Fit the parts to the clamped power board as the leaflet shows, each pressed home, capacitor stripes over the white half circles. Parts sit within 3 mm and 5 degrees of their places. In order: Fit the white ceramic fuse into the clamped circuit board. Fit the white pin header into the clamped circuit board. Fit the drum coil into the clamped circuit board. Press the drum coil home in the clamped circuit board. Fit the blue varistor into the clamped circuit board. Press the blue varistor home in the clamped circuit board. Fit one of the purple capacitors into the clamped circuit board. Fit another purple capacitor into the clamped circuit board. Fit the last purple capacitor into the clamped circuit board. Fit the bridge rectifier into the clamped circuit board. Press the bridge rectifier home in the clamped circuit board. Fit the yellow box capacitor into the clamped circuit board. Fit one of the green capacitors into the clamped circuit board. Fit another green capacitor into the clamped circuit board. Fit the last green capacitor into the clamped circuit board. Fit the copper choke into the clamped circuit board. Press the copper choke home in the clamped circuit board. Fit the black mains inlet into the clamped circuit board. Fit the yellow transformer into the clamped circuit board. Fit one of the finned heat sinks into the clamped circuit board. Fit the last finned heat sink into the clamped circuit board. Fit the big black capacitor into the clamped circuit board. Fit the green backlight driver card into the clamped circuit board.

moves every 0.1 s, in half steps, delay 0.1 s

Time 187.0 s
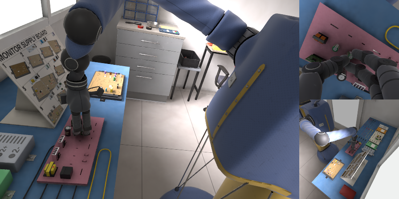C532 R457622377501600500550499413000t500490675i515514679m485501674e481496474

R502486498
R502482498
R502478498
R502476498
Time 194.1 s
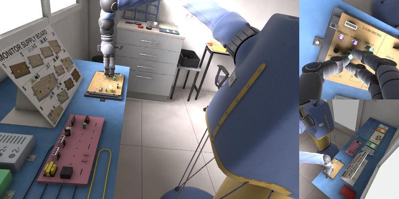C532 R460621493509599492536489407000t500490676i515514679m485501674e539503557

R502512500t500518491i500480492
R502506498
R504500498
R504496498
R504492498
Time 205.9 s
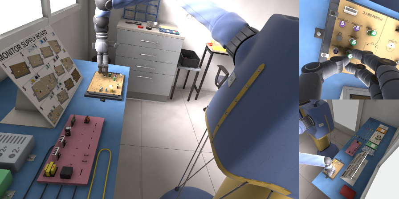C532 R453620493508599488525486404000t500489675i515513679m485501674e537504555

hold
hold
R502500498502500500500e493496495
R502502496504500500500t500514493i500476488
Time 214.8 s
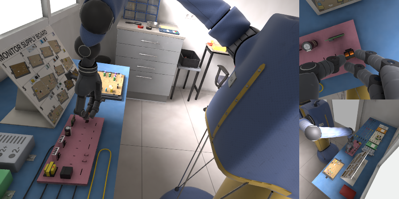C532 R460617395500600504532497595005t500482676i515520678m485499674e491478482

R516450534
R527462567502500502500
R534476591502502502500
R537488601502502502500e549490585
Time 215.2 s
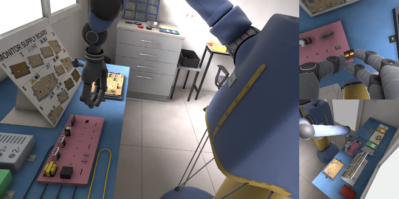C532 R464608405498600504532497595005t500482676i515520678m485499674e498472489

R537496603504502502500e551492583
R539496600504502502500i500484495m500499500e551498581
R539498602506504501500e553502583
R539498602e557506582
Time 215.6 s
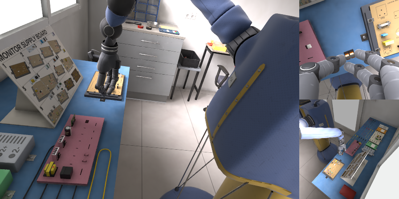C532 R472607427497600506534496594005t500482676i515520678m485499674e509470508

R537504601504502502500e559512582
R536510595504502502500e555522579
R530524577e534552577
R522536554504502500500e513566563
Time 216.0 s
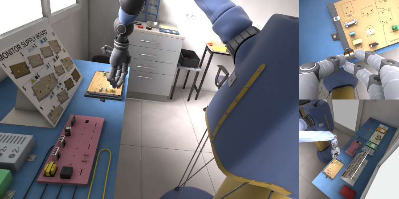C532 R479609449495600508535494593005t500482676i515520679m485499674e522472526

R511540529
R505536506
R504520496
Ri500484494
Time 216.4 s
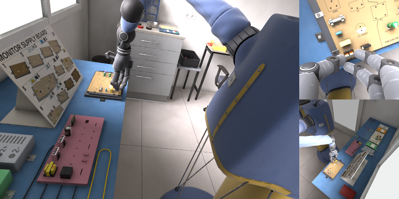C532 R481618454496600509536493593005t500482676i515520679m485499674e523482534

hold
hold
R500500500502500504500
R500502498
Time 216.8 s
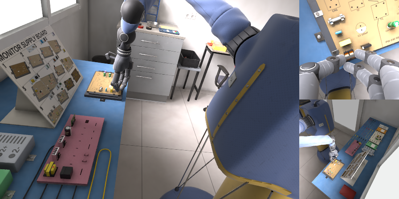C532 R481618455495599509536493593005t500482676i515520679m485499674e522483534

R502504498
R502504498500500502500
R502502500
R502502498
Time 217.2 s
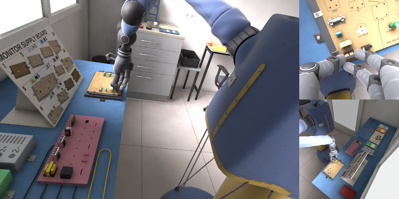C532 R481619455493599510536493593005t500482676i515520679m485499674e522483534

R502502498
R502502498
Rt500509497i500483493
hold
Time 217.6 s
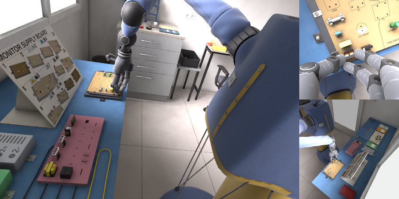C532 R481620455493599510536493593005t500482676i515520679m485499674e521484534

hold
hold
R500498498500500502500t500508498i500488496
Rt500503499i500496499
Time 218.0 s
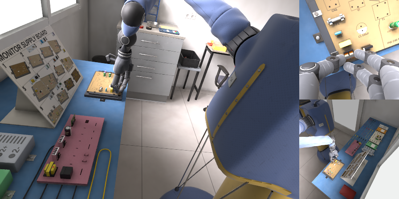C532 R481620455493599510536493593005t500481676i515519678m485499674e521484534

R502498500t500499500i500501500m500501500
Rt500498500i500502500m500503500
Rt500497499i500503499m500504500
R502498498t500496500i500504500m500505501
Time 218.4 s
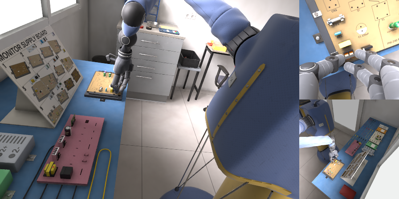C532 R481620455492599510536493593009t500479677i515522679m485500674e522484534

Rt500494500i500505500m500517503
Rt500496500i500505500m500518503
Rt500500501i500505500m500516502
Rt500502500i500505500m500509501
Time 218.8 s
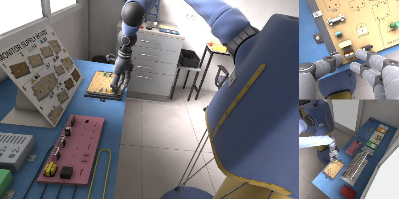C532 R481620455492599510536493593023t500474676i515524677m485515677e521484534

Ri500505501m500504501
Rm500502501
Ri500506502
R502496500
R502494500
R502488500i500507502
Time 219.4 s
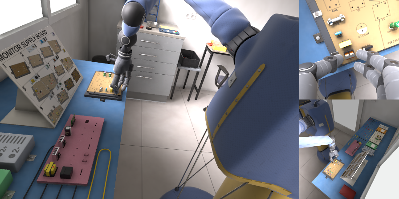C532 R481620455492599510536494593024t500476676i515524677m485522678e522484534

R502482500
R502476500
R502476498t500504500i500497500m500496500
R500480502496498502500i500493499m500495500
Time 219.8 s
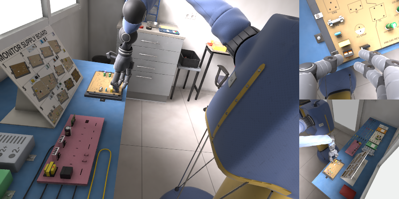C532 R481617455492599510536494593027t500476676i515530679m485522678e523483535

R501488506490498505500t500504500m500495500
R501494512487498505500t500504500i500493499m500495500
R501498512487498505500t500504500i500494500m500495500e549544565
R501500506489500505500t500504500i500495500m500495500e538552556
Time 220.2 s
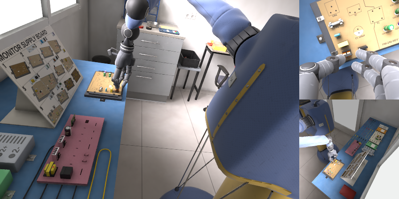C532 R481615457489599503535501594015t500481676i515522678m485516678e530485542

R500502504492500503500t500504500i500495500m500495500
Rt500504500i500495500m500495500e517528524
R502498498498500500500t500504500i500495500m500495500
Rt500504500i500495500m500496500
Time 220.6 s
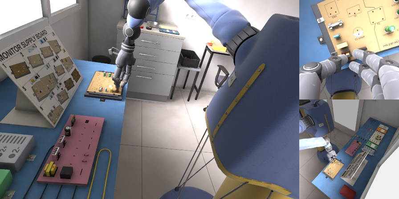C532 R481616458487599498535507594004t500486676i515516678m485510678e535492549

Rt500504500i500495500m500497500
R502498500t500504500i500495500
R505500506i500495500
R507502509i500498499m500498499
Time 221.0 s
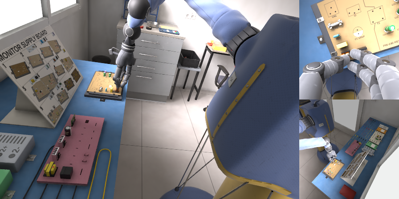C532 R481616458487599497535507593000t500491676i515510678m485507678e536492550

R505504508t500505498i500496498m500495498
R502504502t500510495i500493496m500491496
R502508500t500513494i500491496m500490495
R502512500m500491496
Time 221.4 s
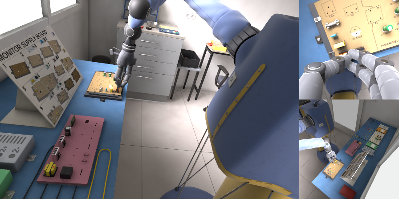C532 R481616460487599497535507594000t500494675i515506676m485505677e537493552

R502516500
R504520500
R504520502t500509496
R504518504
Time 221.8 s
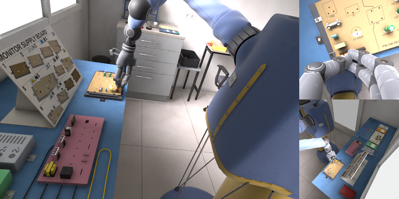C532 R481617459486599496535508593000t500495674i515506676m485505677e537494552

R504508504t500508496m500492496
R504498502i500494498
R504496500i500495498m500493497
Rt500508496
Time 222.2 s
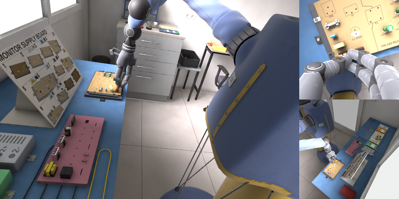C532 R481617460487599497535508593000t500494674i515505676m485504677e538494552

Rt500503499i500499500m500498499
Rt500497501i500503501m500502501
hold
hold
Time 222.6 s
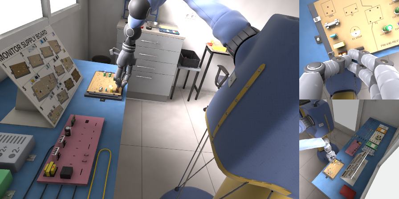C532 R481617460487599497535507593000t500493675i515507677m485506677e537494552

R499498492t500502499i500499500m500498499
R497498486t500507497i500494498m500494497
Rt500509495i500492497m500492496
Rt500503498i500497498m500497498
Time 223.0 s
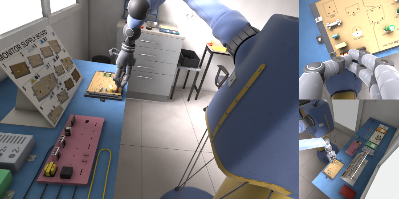C532 R481617458487599497535507593000t500494674i515507677m485505677e536494551

R502502498t500497501i500502501m500501501
R504508498
R502512498t500499500i500500501m500499500
R502516498t500504499i500495498m500495498
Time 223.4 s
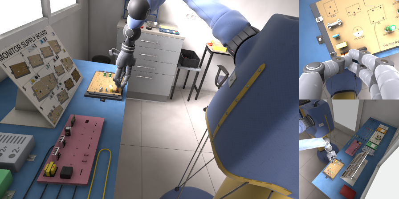C532 R481617458487599497535507593000t500494673i515508677m485506678e536494551

R502516496t500507497i500491496m500492496
Ri500492496
R502514496t500505498
hold
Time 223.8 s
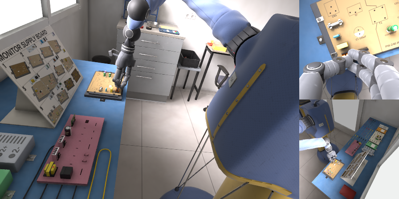C532 R481618458487599497535508593000t500497671i515506677m485505677e535494551

R504512498
R504510498t500503499i500494497m500494497
R504500500
R504490500
R504490500
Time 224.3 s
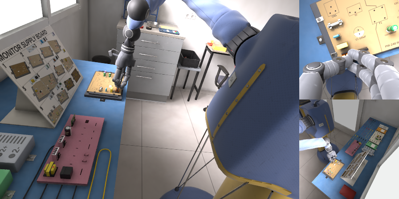C532 R481617458487599497535507593000t500496672i515506676m485505677e535494550

R504492498t500499500i500499499m500499499
Rt500494502i500503501m500503501
hold
R502494498t500495502
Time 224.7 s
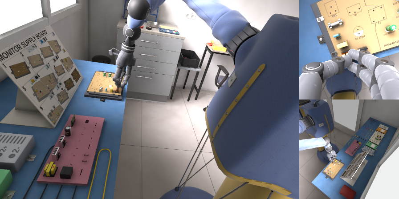C532 R481616458487599497535507593000t500493673i515507677m485507677e535494551

R499476494t500493502i500505501m500506501e508486499
R498458486500498500500t500486502i500512501m500514501
R493456454502496500500t500482502i500517501m500518501
R489468421502494498500e443466442
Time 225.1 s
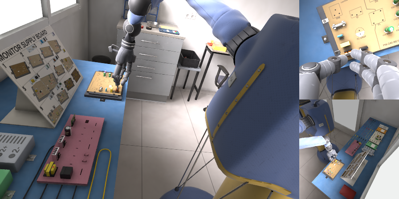C532 R481611456487599497534507594010t500482675i515515678m485515678e536490550

R483482399502492498500e425466420
R484492393502492498500e423474416
R486498391502492498500e420484410
R484496391502490496500t500501501e423486406
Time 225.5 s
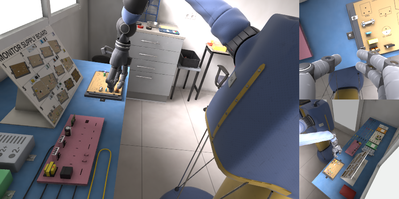C532 R477608435489599498529505596032t500472676i515526678m485526679e521482533

R484498391502488496500e429490405
R484498391502488498500m500499500e435494404
R486498389502490498500t500501500e439496404
R484496389502490498500e443498404
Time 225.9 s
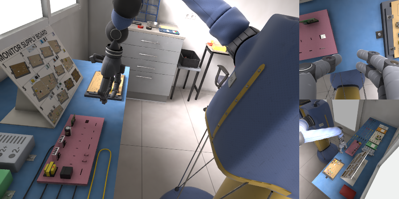C532 R473608412492600500521502598031t500473677i515526678m485526679e505479510

R484498391502488498500e449500403
R484498391502488496500e453504400
R484498391502488496500e459504400
R484498389500488498500e465502399
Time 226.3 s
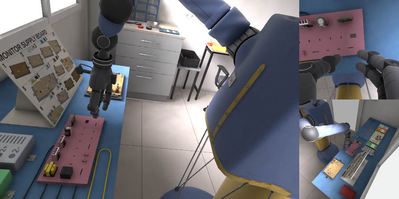C532 R470608388496600502513499599031t500473677i515526678m485526679e493478486

R484498391500488498500
R484498391502488498500
R484500391502490498500
R484500391502490498500
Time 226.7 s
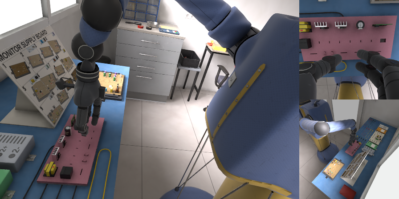C532 R466608365498600503504497600030t500473677i515526678m485526679e486478463

R485502395502490498500e487510397
R487508401500492500500e491512400
R489518415500494500500
R491526433500496500500
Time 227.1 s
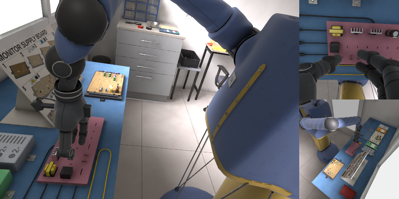C532 R463609343500600504497496600030t500473677i515526678m485526679e484480440

R495530458500496500500
R500528480
R501516494
R502504498
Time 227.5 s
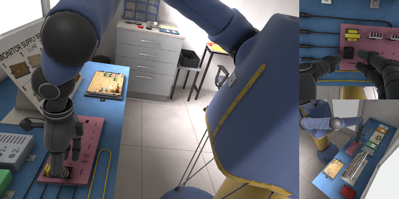C532 R461616335500600505495495600030t500473677i515526678m485526679e482485429

hold
hold
R500504500
R498510502498502502500
R498516502
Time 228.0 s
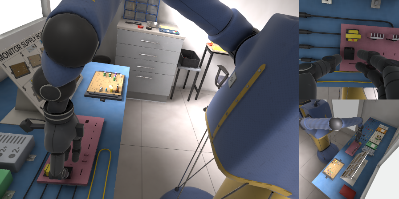C532 R461616335500600505495495600030t500473677i515526678m485526679e481486429

R500518500
R502518498
R502516498
R502514500
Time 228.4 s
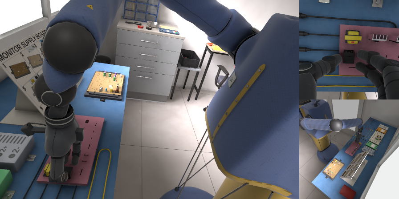C532 R461621335499600504496496600030t500473677i515526678m485526679e480489429

R502510500
hold
hold
Rt500505500i500495500m500495500
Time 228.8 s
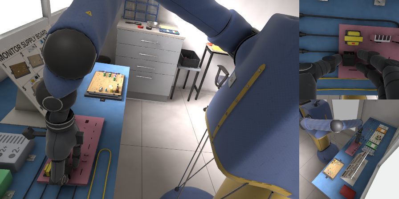C532 R461623335499600504496496600030t500473677i515526678m485526679e480490429

Rt500506500i500494500m500494500
Rm500494500
Rt500501500i500498500m500497500
Rt500508497i500494498m500494498
Rt500515494i500489496m500488495
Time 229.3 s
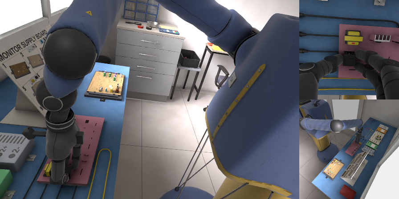C532 R461623335499600504496496600023t500476677i515522679m485522679e480490429

Rt500521491i500485494m500484493
hold
Ri500485495
R502496500
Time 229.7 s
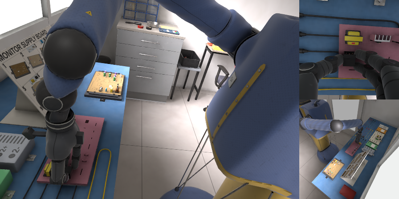C532 R461623335499600504496496600020t500478676i515521678m485520678e480490429

R502492500
R502486500
R502482500
R502478498
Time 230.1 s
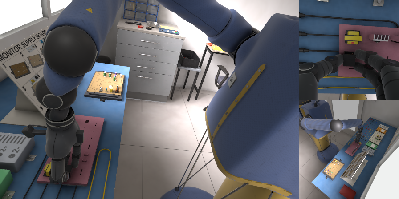C532 R461621335499600504496496600020t500478676i515521678m485520678e480489429

R500476498
R500484500
R502492500
R502498498
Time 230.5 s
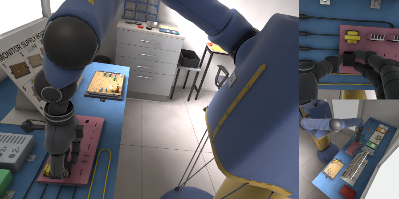C532 R461618335499600504496496600020t500478676i515521678m485520678e481487430

hold
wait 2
R502476504
R501456512
R498452540
